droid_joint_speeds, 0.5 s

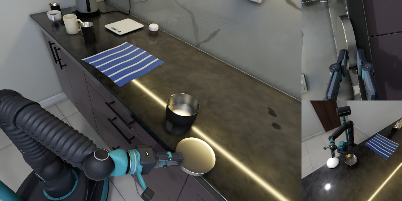R joints 116 -7 103 71 45 9, -36 -544 11, 30 -91 -30, -9 28 -95, 17. Torso joints 64. Camera -330 -454 539, 72 0 -70, 6 -100 6

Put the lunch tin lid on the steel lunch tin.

[-0.06, -0.03, -0.25, -0.23, 0.04, 0.36, 1.00, 0.000]
